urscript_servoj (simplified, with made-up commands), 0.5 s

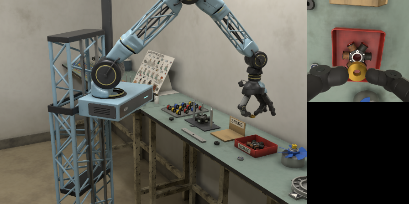R joints -21 39 12 100 -11 41 -13, 653 343 168, 1 1 -100, 61 79 1, 23, tips 0 -25 158, 30 108 169, 0 21 161, -30 107 170. Torso joints 562. Base. Camera 969 -1486 793, -40 87 -30, 91 42 -1
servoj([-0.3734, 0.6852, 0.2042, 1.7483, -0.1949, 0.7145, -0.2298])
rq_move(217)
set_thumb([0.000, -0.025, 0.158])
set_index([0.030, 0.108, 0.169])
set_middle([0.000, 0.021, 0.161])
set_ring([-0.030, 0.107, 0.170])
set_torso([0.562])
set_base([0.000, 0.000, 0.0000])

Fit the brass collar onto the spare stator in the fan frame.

servoj([-0.5549, 0.6185, 0.2014, 1.8787, -0.1922, 0.6547, -0.0368])
rq_move(242)
set_thumb([0.000, -0.021, 0.157])
set_index([0.030, 0.107, 0.171])
set_middle([0.000, 0.015, 0.158])
set_ring([-0.030, 0.105, 0.171])
set_base([0.000, 0.000, 0.0003])
